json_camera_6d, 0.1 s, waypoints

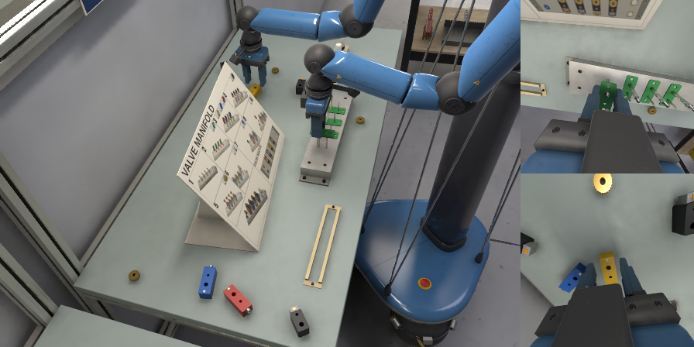R -16 -313 1524, 9 67 73, 91 25 -34, 45. L 160 -123 1251, 8 67 74, 30 -72 62, 28. Base. Camera 953, -9 -68 -73
{"right": {"position": [-0.016, -0.313, 1.524], "rotation": [0.412, -0.697, 0.588, 0.907, 0.249, -0.340], "gripper": 0.045}, "left": {"position": [0.160, -0.123, 1.251], "rotation": [-0.949, -0.173, 0.263, 0.304, -0.721, 0.623], "gripper": 0.028}, "base": [0.000, 0.000, 0.000]}

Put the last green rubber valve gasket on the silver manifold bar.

{"right": {"position": [-0.015, -0.314, 1.523], "rotation": [0.406, -0.697, 0.591, 0.909, 0.244, -0.337], "gripper": 0.045}, "left": {"position": [0.163, -0.103, 1.274], "rotation": [-0.948, -0.165, 0.273, 0.306, -0.717, 0.626], "gripper": 0.000}, "base": [0.000, 0.001, 0.000]}
